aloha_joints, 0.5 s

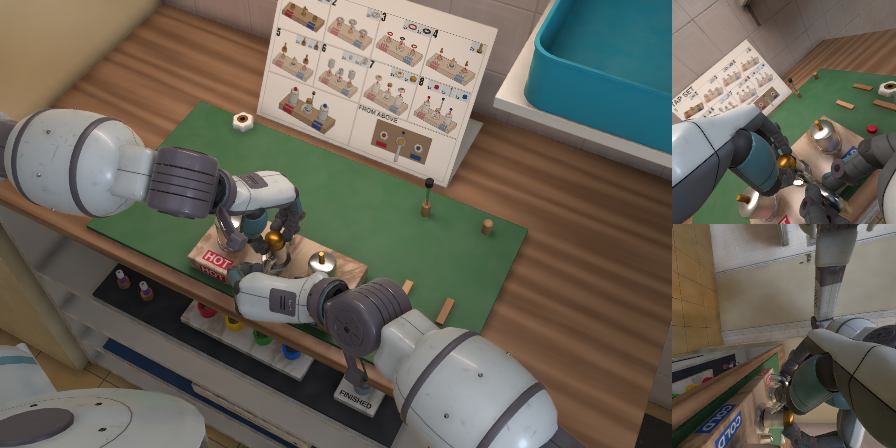R joints 125 28 -93 121 110 -23 -79, 527 249 109, 34 68 -65, -79 59 19, 6, tips 24 48 151, 29 77 156, 6 70 153. L joints 115 79 -70 140 61 -82 66, 587 306 109, 1 1 -100, -100 -10 -1, 20, tips 23 -38 153, 33 -78 154, 8 -78 153. Torso joints 276. Base. Camera 237 -276 1043, 38 46 -80, 76 -65 -1
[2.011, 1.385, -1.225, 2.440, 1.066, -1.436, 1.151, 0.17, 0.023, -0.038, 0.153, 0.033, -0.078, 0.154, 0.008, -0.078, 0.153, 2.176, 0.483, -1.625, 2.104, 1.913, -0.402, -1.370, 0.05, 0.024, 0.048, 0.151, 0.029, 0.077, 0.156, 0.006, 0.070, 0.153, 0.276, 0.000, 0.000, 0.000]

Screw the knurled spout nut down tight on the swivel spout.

[1.995, 1.427, -1.211, 2.414, 1.140, -1.292, 0.932, 0.04, 0.025, -0.071, 0.140, 0.031, -0.064, 0.149, 0.008, -0.064, 0.148, 2.171, 0.486, -1.619, 2.107, 1.923, -0.409, -1.378, 0.00, 0.027, 0.067, 0.143, 0.030, 0.060, 0.150, 0.006, 0.067, 0.152, 0.276, 0.000, 0.000, 0.000]
